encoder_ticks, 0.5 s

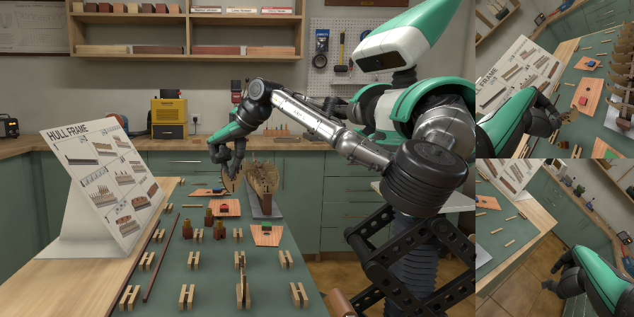R joints 85 78 -61 87 91 -71 -8, 547 -439 173, 0 -1 -100, 96 29 -1, 4, tips 15 33 124, 16 61 125, 6 44 74, -10 40 66, -21 39 60. L joints 65 59 -41 112 74 -77 13, 523 207 149, 2 -2 -100, -86 50 -3, 0, tips 15 -38 124, 16 -53 125, 7 -45 63, -10 -43 56, -22 -42 51. Torso joints 241. Base. Camera 442 970 335, 8 -98 -19, -100 -8 1
3017,2930,1356,3042,3088,1244,1953,4,15,33,124,16,61,125,6,44,74,-10,40,66,-21,39,60,2791,2725,1577,3320,2885,1177,2194,0,15,-38,124,16,-53,125,7,-45,63,-10,-43,56,-22,-42,51,241,0,0,2048

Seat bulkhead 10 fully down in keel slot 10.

3018,2930,1357,3042,3089,1243,1953,4,15,33,124,16,61,125,6,44,74,-10,40,65,-21,39,60,2889,2533,1501,3299,2875,1131,2186,0,16,-51,120,18,-41,121,7,-45,63,-10,-44,56,-22,-42,51,240,0,0,2048
